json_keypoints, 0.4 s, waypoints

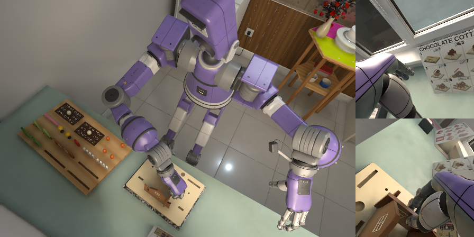R 488 111 89, 16 -1 -99, 11 99 1, 2, tips 15 37 124, 24 54 126, 6 55 125, -10 42 56. L 463 399 397, 0 0 -100, -86 -50 0, 96, tips 15 12 123, 21 -106 124, 4 -106 125, -13 -107 122. Base. Camera 802 145 1057, -55 -16 -82, -47 87 14
{"right": {"points": [468.7, 112.7, 207.6, 487.1, 100.2, 89.2, 489.5, 122.3, 89.3], "thumb": [14.9, 37.2, 124.4], "index": [24.2, 54.3, 125.5], "middle": [6.1, 54.6, 125.2], "ring": [-10.0, 42.4, 55.6]}, "left": {"points": [462.9, 399.6, 516.7, 412.9, 370.2, 396.7, 513.3, 428.4, 396.7], "thumb": [15.1, 12.0, 123.1], "index": [21.1, -105.7, 124.2], "middle": [4.0, -106.2, 125.3], "ring": [-12.5, -106.9, 121.5]}, "base": [0.0, 0.0, 0.000]}

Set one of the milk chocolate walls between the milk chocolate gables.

{"right": {"points": [467.9, 111.6, 197.5, 487.2, 101.2, 79.1, 489.4, 121.3, 79.4], "thumb": [15.9, 49.9, 119.8], "index": [22.4, 47.9, 123.1], "middle": [5.6, 48.0, 122.1]}, "left": {"points": [463.1, 400.0, 517.5, 413.2, 370.8, 397.4, 513.5, 429.0, 397.6]}, "base": [0.0, -0.1, 0.000]}
